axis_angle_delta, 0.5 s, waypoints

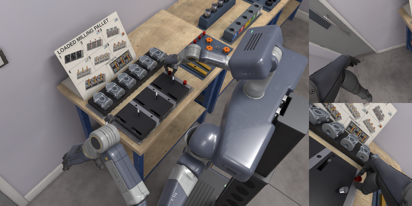R 493 -288 45, 0 0 -100, 100 -10 0, 7, tips 16 30 124, 17 58 126, 7 45 63, -10 43 56, -22 42 50. L 403 438 272, -13 7 -99, -93 -35 10, 96, tips 15 12 123, 21 -106 124, 4 -106 125, -13 -107 122, -28 -104 102. Base. Camera -4 662 1215, 31 -50 -81, -83 -56 3

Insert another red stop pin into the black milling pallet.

right position: 0.0 -0.1 -0.2; rotation: 0.04 -0.65 -0.76 0.1; gripper: 0.0; thumb: 0.1 0.4 -0.1; index: 0.0 -0.4 -0.1; middle: 0.0 0.0 0.0; ring: 0.0 -0.1 0.0; little: 0.1 0.0 0.0
base: 0.0 0.0 0.0
